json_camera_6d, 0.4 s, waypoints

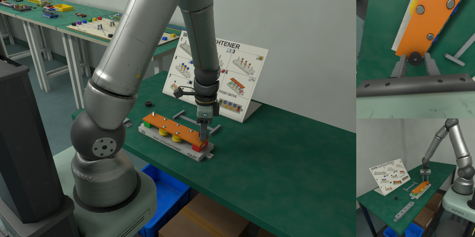R 84 49 954, -1 84 54, 9 -53 84, 38. Base. Camera 627, 1 -84 -54
{"arm": {"position": [0.084, 0.049, 0.954], "rotation": [-0.996, -0.054, 0.072, 0.090, -0.534, 0.841], "gripper": 0.038}, "base": [0.000, 0.000, 0.000]}

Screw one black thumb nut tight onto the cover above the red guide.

{"arm": {"position": [0.084, 0.049, 0.954], "rotation": [-0.997, 0.028, -0.072, -0.076, -0.535, 0.841], "gripper": 0.038}, "base": [0.000, -0.001, 0.000]}
